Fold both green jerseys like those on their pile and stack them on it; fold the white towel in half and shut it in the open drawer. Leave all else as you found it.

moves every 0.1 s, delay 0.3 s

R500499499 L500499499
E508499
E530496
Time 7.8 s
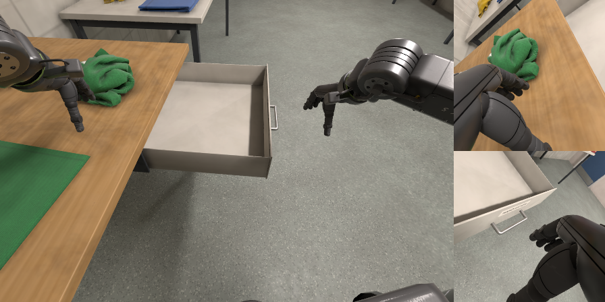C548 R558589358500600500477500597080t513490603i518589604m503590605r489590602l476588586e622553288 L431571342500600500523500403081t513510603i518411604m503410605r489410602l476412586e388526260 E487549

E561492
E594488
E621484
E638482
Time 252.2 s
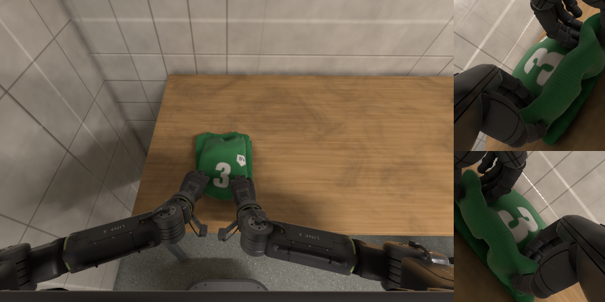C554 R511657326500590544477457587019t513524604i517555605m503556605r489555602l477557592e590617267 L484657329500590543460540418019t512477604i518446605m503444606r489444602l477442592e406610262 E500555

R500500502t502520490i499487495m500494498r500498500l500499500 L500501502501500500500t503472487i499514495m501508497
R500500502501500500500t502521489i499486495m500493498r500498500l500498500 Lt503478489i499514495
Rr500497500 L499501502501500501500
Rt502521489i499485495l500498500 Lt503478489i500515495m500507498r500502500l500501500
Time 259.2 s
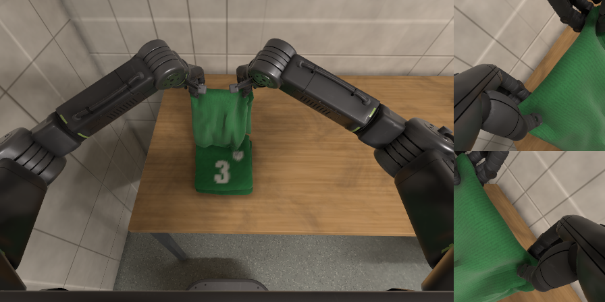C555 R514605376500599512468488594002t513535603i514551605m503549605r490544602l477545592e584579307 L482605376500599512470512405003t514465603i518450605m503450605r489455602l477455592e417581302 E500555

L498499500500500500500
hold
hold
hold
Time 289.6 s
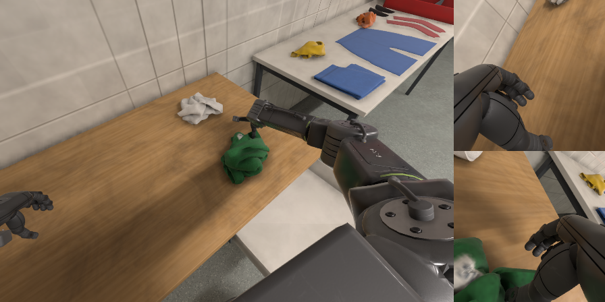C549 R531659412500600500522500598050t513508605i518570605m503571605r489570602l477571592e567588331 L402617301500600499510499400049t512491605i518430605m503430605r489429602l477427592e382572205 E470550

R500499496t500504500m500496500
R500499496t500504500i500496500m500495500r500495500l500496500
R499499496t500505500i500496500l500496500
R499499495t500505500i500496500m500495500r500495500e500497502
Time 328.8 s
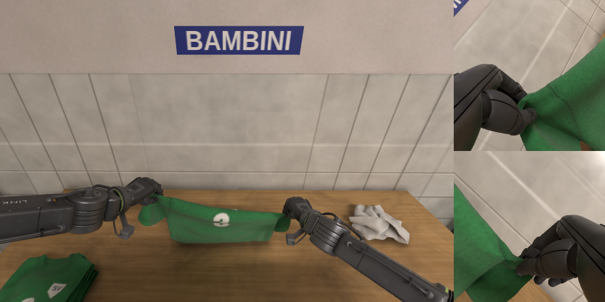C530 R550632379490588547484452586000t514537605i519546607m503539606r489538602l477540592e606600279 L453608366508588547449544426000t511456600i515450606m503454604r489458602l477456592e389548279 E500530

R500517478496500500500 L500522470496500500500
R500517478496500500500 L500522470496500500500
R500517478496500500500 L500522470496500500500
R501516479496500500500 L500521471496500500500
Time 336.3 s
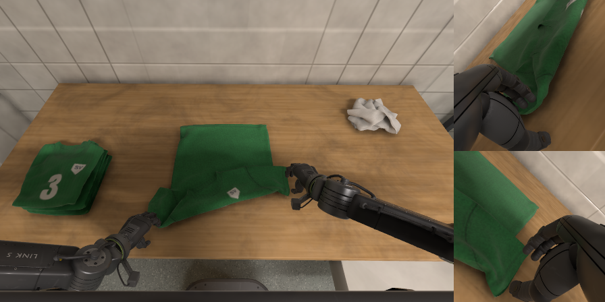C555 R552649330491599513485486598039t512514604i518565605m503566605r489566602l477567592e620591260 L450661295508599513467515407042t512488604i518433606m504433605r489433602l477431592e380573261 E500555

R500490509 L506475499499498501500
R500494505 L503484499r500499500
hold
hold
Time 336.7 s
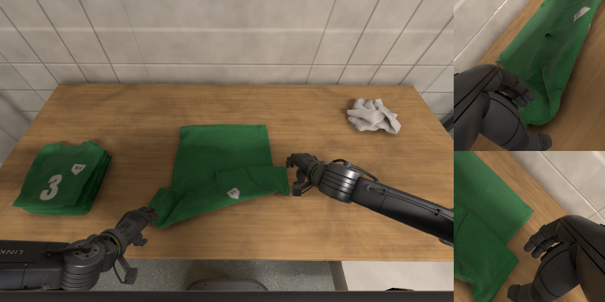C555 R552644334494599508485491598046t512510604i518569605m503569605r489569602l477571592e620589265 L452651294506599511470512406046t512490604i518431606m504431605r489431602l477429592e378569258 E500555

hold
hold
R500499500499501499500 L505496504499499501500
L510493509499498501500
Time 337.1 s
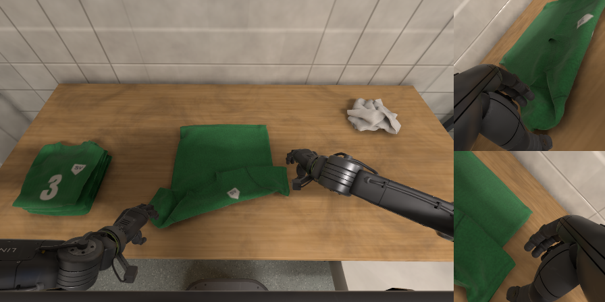C555 R552643335494600508485491598047t512509604i518569605m504569605r489570602l477571592e619589265 L452648294506599511470512405047t512491604i518431606m504431605r489430602l477428592e378569258 E500555

R500498501499502498500 L517488516498496501500
R500498502499502498500 L522485521498495502500
R499497503499502498500 L527483526497494502500
R499498503498503498500 L531483529497494502500e526508550
R498498503498503498500 L533484531497493502500
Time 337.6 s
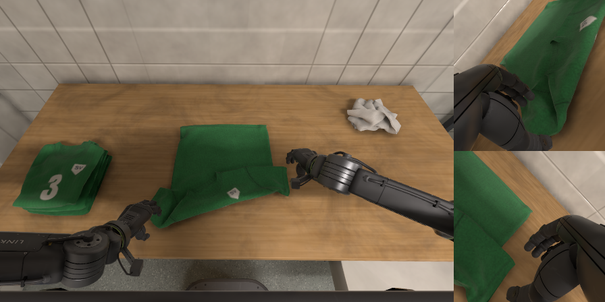C555 R552643336496600507486493599048t512509604i518569605m504569605r489570602l477571592e619590267 L456645298504599509473510404047t512491604i518431606m504431605r489430602l477428592e381571265 E500555

R498498503498503498500 L533487532498493502500
R498498504499503498500 L533490532498493501500
R498499503499503499500 L533494532498493501500
R498500503498503499500 L533498532498493500500
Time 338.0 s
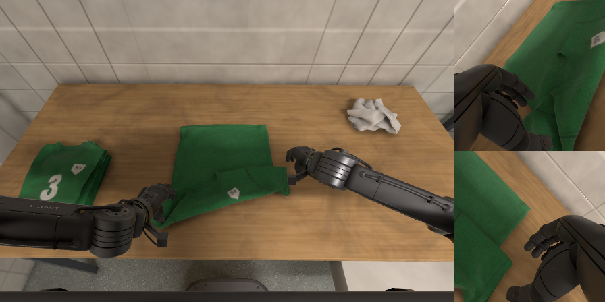C555 R552642337498600505489495599048t512509604i518569605m504569605r489570602l477571592e617591268 L465640307502600506480506402047t512491604i518431606m504431605r489430602l477428592e388573278 E500555

R498500503498503499500 L533500532498493500500e538503534
R498500503498504500500 L534503532498493500500e540498534
R498501503499504500500 L533505532499494500500e543489535
R498501503499503500500 L531507530499494500500e543485532
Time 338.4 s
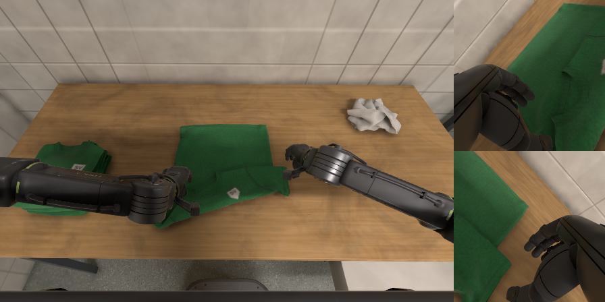C555 R551642338500600503493498600048t512509604i518569605m504569605r489570602l477571592e615593271 L478638320500600502489502401047t512491604i518431606m504431605r489430602l477428592e403576295 E500555

R498501503499503500500 L528508527500495500500e542483528
R498501502 L523508522500495500500e536484522
R498501501499502500500 L517506516e528486516
L509503509500498499500e516490509
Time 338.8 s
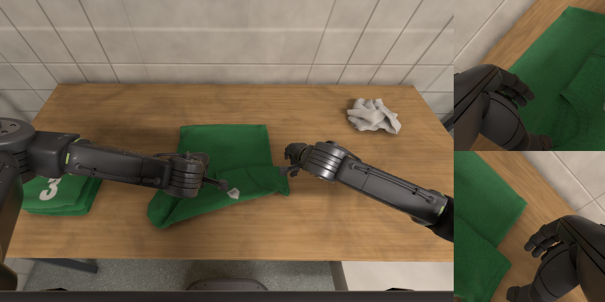C555 R550642339501600501497499600048t512509604i518569605m504569605r489570602l477571592e613594272 L488640330500600500496500400047t512491604i518431606m504431605r489430602l477428592e414574304 E500555

L503501504e508495504
hold
L499500499
hold
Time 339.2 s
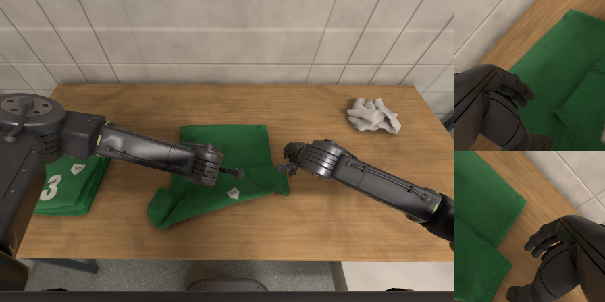C555 R550643340500600499499501600048t512509604i518569605m504569605r489570602l477571592e612594273 L495643337500600500501500400047t512491604i518431606m504431605r489430602l477428592e425568310 E500555

hold
hold
hold
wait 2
R499503502 L501502501500499499500
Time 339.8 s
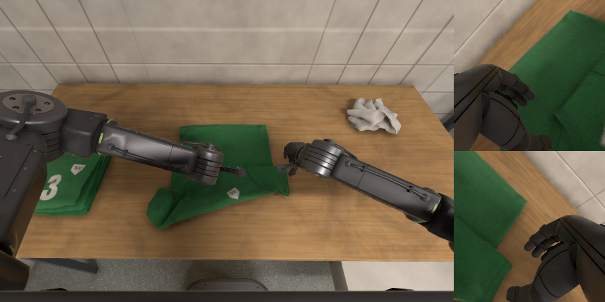C555 R550643340500600499499501600048t512509604i518569605m504569605r489570602l477571592e612594273 L495643337500600500501500400047t512491604i518431606m504431605r489430602l477428592e425568310 E500555

R498506504 L503506503500498498500
R496511507 L506511505500496497500
R496515509 L509514507500496496500
R495519510 L510518509500495495500
R496521511501500500500 L510520509500495495500
R496523510 L510522508501495496500e513516499
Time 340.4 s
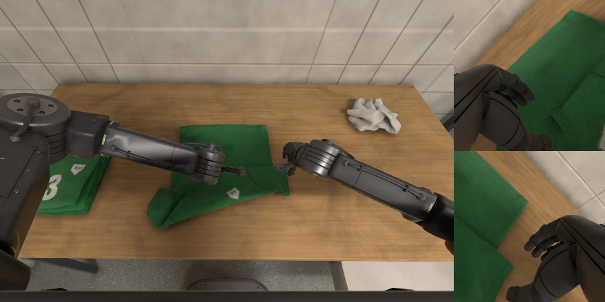C555 R549645342500600499499501600048t512509604i518569605m504569605r489570602l477571592e611596273 L496645338502600500503499400047t512491604i518431606m504431605r489430602l477428592e426570310 E500555

R496524509 L509523507501496496500e514515499
R497524506 L507524505
R498524505 L506524504
R499523503 L504523503
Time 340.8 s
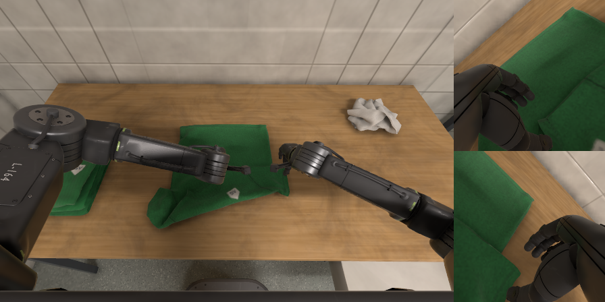C555 R548653346500600500499500600048t512509604i518569605m504569605r489570602l477571592e606600275 L500653342508600500510499400047t512491604i518431606m504431605r489430602l477428592e431577310 E500555

R499522502 L503522502
R499518500 L502518501
R499513500 L501513500
R500507500 L500507499
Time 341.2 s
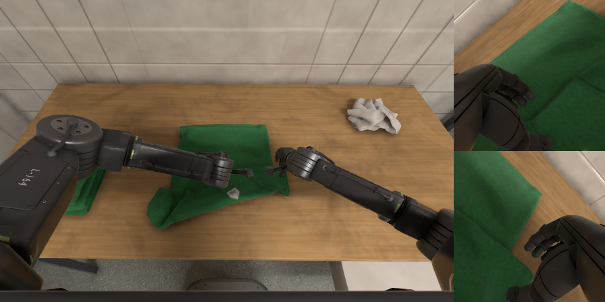C555 R547661348500600500499500600048t512509604i518569605m504569605r489570602l477571592e603602275 L502660344510600500511499401047t512491604i518431606m504431605r489430602l477428592e434581309 E500555

hold
hold
hold
R499499498t501502500r500498500l500499500 L500500498t500499500r500502500l500502500
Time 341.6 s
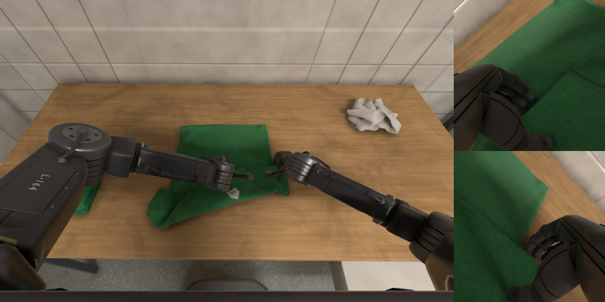C555 R547666348500600500499500600048t512509604i518569605m504569605r489570602l477571592e601604275 L503666344510600500511499401047t512491604i518431606m504431605r489430602l477428592e436585308 E500555

R499499497t501508500i500497500m500498500r500496500l500497500 L500499497t501493500i500503500m500502500r500506500l500506500
R499499496t500503500i500498500r500498500l500498500 L500499497t500497500i500502500r500502500l500501500
R500499496t500506500i500497500r500496500l500496500 L500499497t501492499i500504499m500503499r500505500l500504500
R500499496t501515498i500491499m500495499 L499500497t501480496i500511498m500507499r500505500l500504500
Rt500503500i500495500m500495500r500496500l500496500 L499500496t502477495i500513498m500508499l500506500
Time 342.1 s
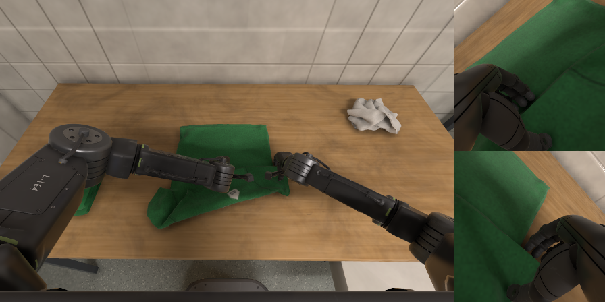C555 R547666348500600500499500600041t513513604i518567605m504568605r489567602l477569592e602604274 L503666344510600500511499401042t513487605i518433606m504432605r489434602l477432592e436585308 E500555

R499500497t500505500m500497500r500495500l500495500 L499499496t499502501i500502501m500503501r500502500l500502500
R499500496t500509498i500494499m500495499r500493500l500493500 L500499496t500499500i500502500m500502500r500505500l500505500
Rt500498500i500499500m500497500r500498500l500498500 L500499497t499513503i500496501m500501501r500501500l500501500
R500499496t500506499i500495500r500496500l500496500 L500499497t499505501i500501500m500503500r500502500
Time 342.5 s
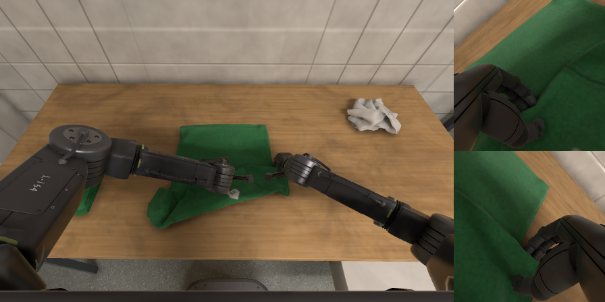C555 R547666347500600500499500600030t513520604i518562605m504563605r489563602l477565592e602604274 L503666343510600500511499401015t514469601i518443604m504439605r489438602l477437592e436585308 E500555

R500499497t500495502i500500501r500499500l501500500 L500499497t500501501m500501500r500504500l500504500
R500499497t500500501r500496500l500497500 L500500496t500491498i500506499m500502499e501498501
R499499497t501510498i500494499m500496499r500496500l500496500 L500500496t502479493i500511497m500504498r500504500l500505500
R499499496t500501500i500497500m500495500r500497500l500497500 L500499496t503472488i499516495m500508497r500503500l500503500
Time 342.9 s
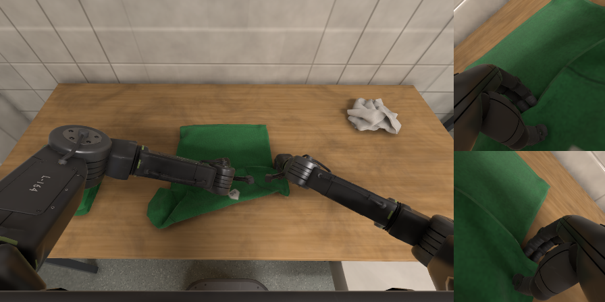C555 R547667346500600500499500600022t513524603i518558605m504560605r489558602l477560592e602604273 L503666342510600500511499401026t513479604i518441605m504440605r489441602l477439592e436585308 E500555

R499499496e502497501 L499499496t503477490l500503500
R500499496t500502500i500498500m500499500r500497500l500497500 L499499496i500509497m500506499r500503500l500503500
R500499497t501516494i499491497m500497498l500496500 Li500511497m500504500r500503500l500503500
R499499497t503528488i499485495m500494498r500497500 L500500497t502488494m500504500r500504500l500503500
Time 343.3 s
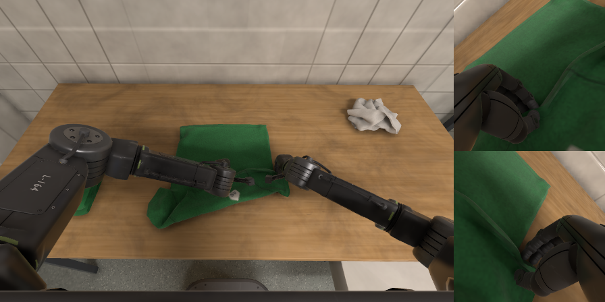C555 R547667345500600500499500600016t513526604i518555605m504556605r489555602l477557592e603604273 L503666341510600500511499401000t514459598i517450603m504447602r489446602l477444592e436585308 E500555

R499500496t503526487i499485494m500493497r500498500l500497500 L500500497t502487494i499513496m500504500r500504500l500503500
R499500496t503518491m500495499r500498500 L500499496t502486493i499513495m500504499r500504500l500504500
R499499496t503517491i500486495m500495499r500497500l500498500 L500499496t502485492i499515494m500504499r500503500
R499499497l500498500 Li499515494m500504499r500503500l500503500
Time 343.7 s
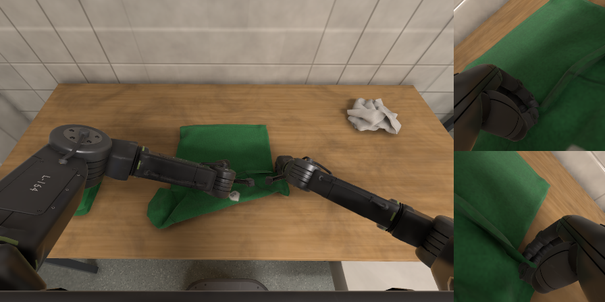C555 R547667344500600500499500600000t513539600i517550604m504552603r489552602l477553592e603604273 L503666340510600500511499401000t514458599i518450604m504451603r489450602l477448592e436585308 E500555

R500499497t503518490i500485494m500494498r500497500l500498500 L499500497t502485491i499516494
R500500496i499484494m500493498l500498500 L499499496t502484491m500504499
Rr500498500l500498500 L499499496l500501500
R499499496t503519490 L500499496i501517493m501505498r500501500l500501500
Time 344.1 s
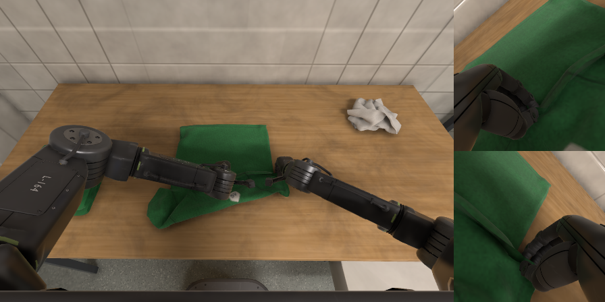C555 R547667344500600500499500600000t513540600i518550605m503552604r489549602l477551592e604604272 L503666339510600500511499401000t514458599i517450604m503452603r489453602l477451592e436585308 E500555

Ri501483493m501493497r500499500l500498500 Lt503483490r500502500l500502500
Rt504520489r500499500
Ri500482493m501492497r500498500 Lt501483490
Li494515494m500505498
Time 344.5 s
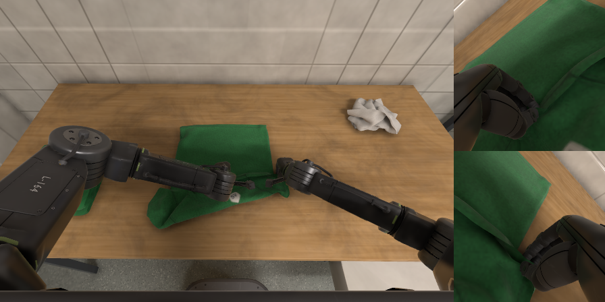C555 R547667343500600500499500600000t513540601i516551605m503551605r489547602l476549592e604604272 L503666338510600500511499401000t515457600i521451605m504453603r489454602l477453592e436585307 E500555

Rl500499500
Rt504520489
Ri503481492 Li499517493l500501500
Li501518492r500501500
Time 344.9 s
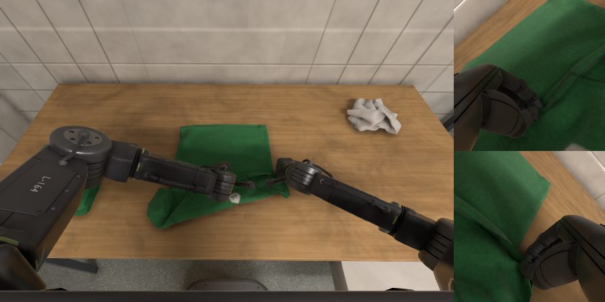C555 R547667342500600500499500600000t512540601i514551605m503549604r489545602l476548592e604604272 L504666338510600500511499401000t513456599i517451605m504453603r489455602l477454592e436586307 E500555

Rt504520488r500499500
Rt503520488m500494497l500499500
Ri500480492
hold
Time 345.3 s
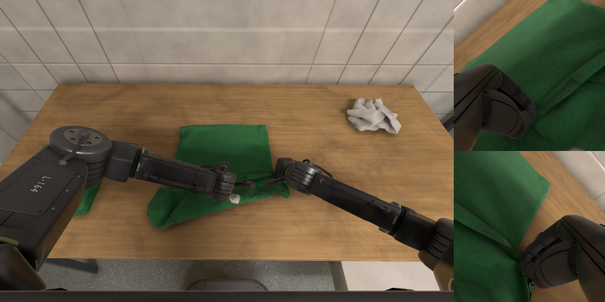C555 R547667342500600500499500600000t514541601i517551606m504548604r489545602l476547592e604604272 L504666338510600500511499401000t512456599i514451605m503453604r489456603l477455592e436585307 E500555

hold
Rt503521488m501495498
R499499499
hold
Rm500494498r500499500
Ri501479491l501499500
hold
Rt503521487m501494497
Rt502521487r500499500l500499500
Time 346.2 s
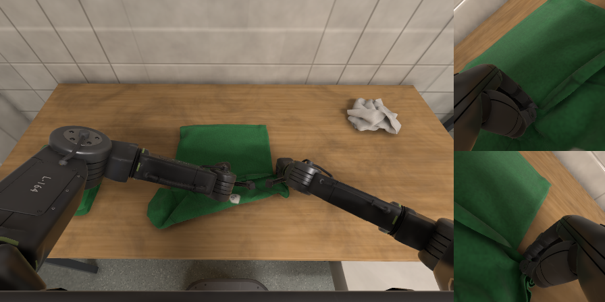C555 R547667342500600500499500600000t514541601i516551606m503548604r489544602l476546592e604604272 L504666338510600500511499401000t512456599i515451605m503453604r489456603l477455592e436585307 E500555

Rt502520488i495481492
hold
hold
Ri501479491m501494498
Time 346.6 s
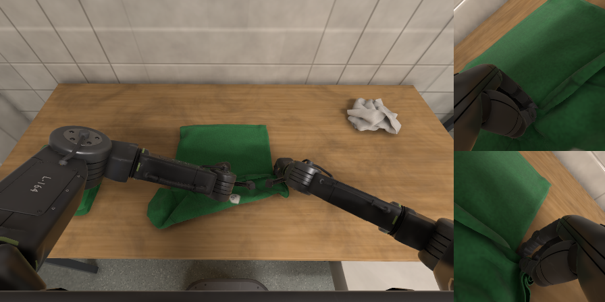C555 R547667342500600500499500600000t515543601i522549606m503547604r489543602l477545592e604604272 L504666338510600500511499401000t512456599i515451605m503453604r489456603l477455592e436585307 E500555

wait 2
R500496498500499500500i501479491 L500495498499500498500
R500492496500498501500 L500490496499500497500
R502487493500497501500 L501484494498499495500
R503484491500496500500t502520488 L502479491498499494500
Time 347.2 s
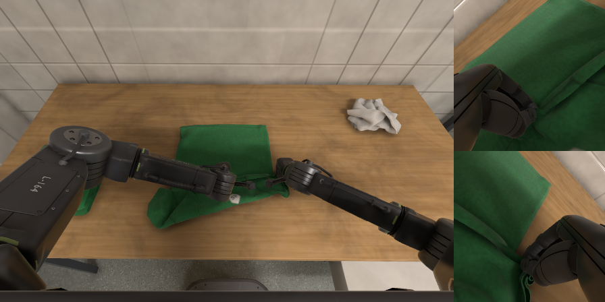C555 R547667342500600500499500600000t513543601i515550606m503547604r489542602l477544592e604604272 L504666338510600500511499401000t512456599i515451605m503453604r489456603l477455592e436585307 E500555

R503481489500495500500 L503476489497499492500e486488502
R503481488500494500500l500499500 L503475486496500492500
R504483487500494500500r500499500 L503477484496500492500
R504485487500494500500 L504480482495500493500
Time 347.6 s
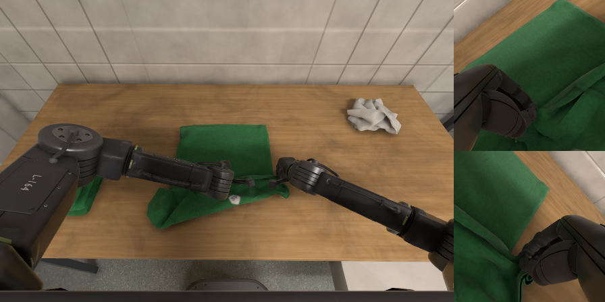C555 R548661340500600500495500600000t515543601i519550606m503546604r489542602l477544592e608601270 L505659336517599498512496401000t512456599i515451605m503453604r489456602l477455592e431583308 E500555

R504488486500494500500 L505483480495499494500
R504490485500493500500m500494497 L506485477495499494500
R504491484500493500500 L506487474496498495500
R505492483500493500500 L506488472496498495500e498501499
